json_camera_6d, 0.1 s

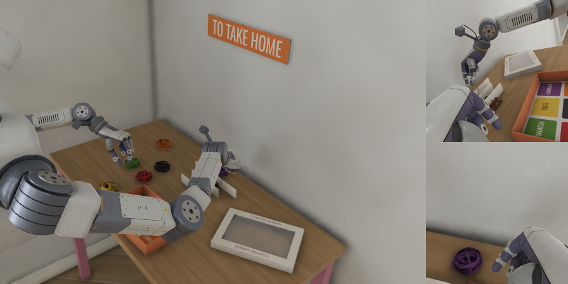R 31 93 1440, -29 52 81, 84 -26 47, 9, tips 15 29 124, 15 64 126, 6 43 74, -10 40 66, -22 39 60. L -317 68 1379, 23 96 18, -96 19 22, 9, tips 15 -29 125, 15 -64 125, 6 -43 75, -10 -41 66, -22 -39 59. Base. Camera 905, 3 -86 -51
{"right": {"position": [0.031, 0.093, 1.440], "rotation": [-0.452, -0.817, 0.359, 0.843, -0.259, 0.472], "gripper": 0.009, "thumb": [0.015, 0.029, 0.124], "index": [0.015, 0.064, 0.126], "middle": [0.006, 0.043, 0.074], "ring": [-0.010, 0.040, 0.066], "little": [-0.022, 0.039, 0.060]}, "left": {"position": [-0.317, 0.068, 1.379], "rotation": [-0.177, 0.219, -0.960, -0.956, 0.192, 0.220], "gripper": 0.009, "thumb": [0.015, -0.029, 0.125], "index": [0.015, -0.064, 0.125], "middle": [0.006, -0.043, 0.075], "ring": [-0.010, -0.041, 0.066], "little": [-0.022, -0.039, 0.059]}, "base": [0.000, 0.000, 0.000]}

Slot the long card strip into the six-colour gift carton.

{"right": {"position": [0.028, 0.107, 1.447], "rotation": [-0.452, -0.817, 0.359, 0.843, -0.259, 0.471], "gripper": 0.010, "thumb": [0.015, 0.029, 0.125], "index": [0.015, 0.064, 0.126], "middle": [0.006, 0.043, 0.074], "ring": [-0.010, 0.040, 0.066], "little": [-0.022, 0.039, 0.059]}, "left": {"position": [-0.317, 0.068, 1.378], "rotation": [-0.176, 0.219, -0.960, -0.956, 0.192, 0.220], "gripper": 0.009, "thumb": [0.015, -0.029, 0.125], "index": [0.015, -0.064, 0.125], "middle": [0.006, -0.043, 0.074], "ring": [-0.010, -0.041, 0.066], "little": [-0.021, -0.039, 0.059]}, "base": [0.000, 0.000, 0.000]}
